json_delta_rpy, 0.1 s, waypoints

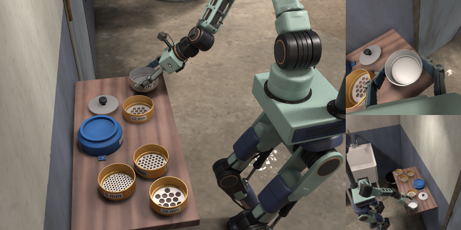R 446 -294 895, 66 -34 -67, -46 -89 0, 102. Camera 628 863 1748, -18 -72 -67, -97 25 0

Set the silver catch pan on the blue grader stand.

{"arm": {"position": {"x": 7.9, "y": 7.6, "z": 17.4}, "rotation": {"roll": -0.4, "pitch": -0.2, "yaw": -0.4}, "grip": 0.68}}
